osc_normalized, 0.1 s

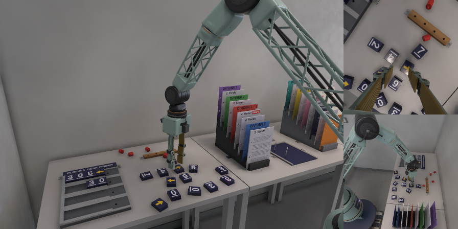R 759 121 65, 0 1 -100, 23 -97 -1, 59. Base. Camera -17 749 639, 75 -58 -31, -61 -79 0

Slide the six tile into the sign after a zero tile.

[-0.039, -0.128, -0.015, -0.002, 0.002, 0.203, 0.33, 0.000, 0.000, 0.000]
